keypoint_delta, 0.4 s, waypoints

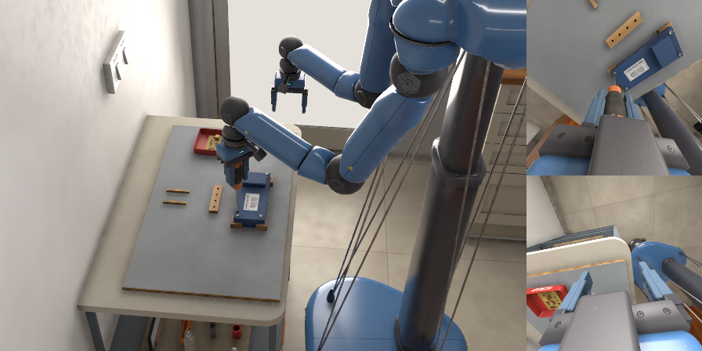R 89 1367 1845, 0 100 0, 100 0 -10, 86. L -67 1274 1401, 0 100 0, 81 0 59, 33. Base. Camera 1468, 0 67 74, 100 0 0

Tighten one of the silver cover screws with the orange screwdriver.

R500500500500500500500500500 L501500501458501490542501512 B500500500
